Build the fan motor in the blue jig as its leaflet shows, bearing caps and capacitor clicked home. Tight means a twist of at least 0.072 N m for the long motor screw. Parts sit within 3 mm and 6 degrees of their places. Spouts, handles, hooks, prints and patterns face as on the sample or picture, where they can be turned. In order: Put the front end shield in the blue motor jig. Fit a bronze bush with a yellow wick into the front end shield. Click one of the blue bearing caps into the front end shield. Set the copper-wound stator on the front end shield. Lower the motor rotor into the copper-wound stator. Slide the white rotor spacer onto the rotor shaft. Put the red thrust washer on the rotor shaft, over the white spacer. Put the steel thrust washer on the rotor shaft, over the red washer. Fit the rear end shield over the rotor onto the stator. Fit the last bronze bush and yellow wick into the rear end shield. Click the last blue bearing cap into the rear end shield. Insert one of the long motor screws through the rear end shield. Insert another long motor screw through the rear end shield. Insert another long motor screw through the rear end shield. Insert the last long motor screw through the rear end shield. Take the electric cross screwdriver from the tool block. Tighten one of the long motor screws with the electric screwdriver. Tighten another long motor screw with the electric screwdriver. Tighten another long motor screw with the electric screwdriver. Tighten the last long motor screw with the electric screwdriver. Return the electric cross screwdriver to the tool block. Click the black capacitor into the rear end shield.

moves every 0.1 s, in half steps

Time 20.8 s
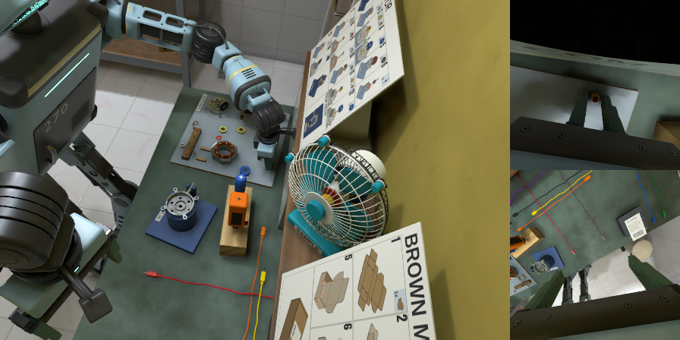C554 R454634288500600500455500411110e385614295 L535732426514599497476501403024e480665486

L500500500500500502487
hold
hold
hold
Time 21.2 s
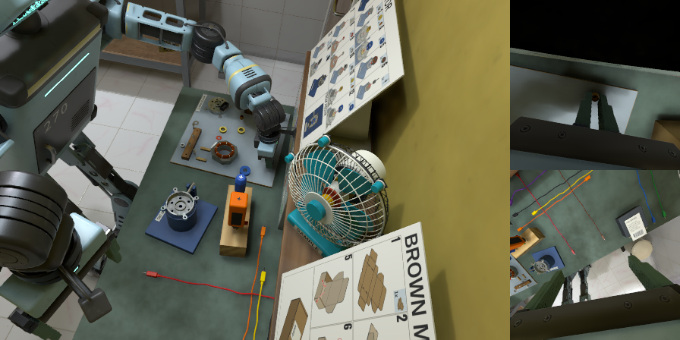C554 R454634288501600499455500411110e385614295 L535731425513599497476501403011e480664486

hold
hold
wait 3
L500500500
hold
